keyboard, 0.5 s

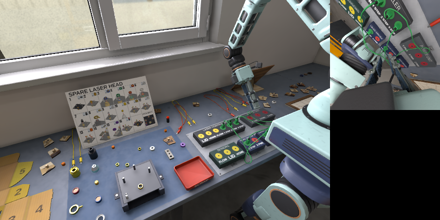R 408 439 653, 31 75 -58, 12 58 81, 24. Base. Camera 587, -2 57 82, 100 4 0

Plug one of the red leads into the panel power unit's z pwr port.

> a28 f23 w75 k20 q43 j33
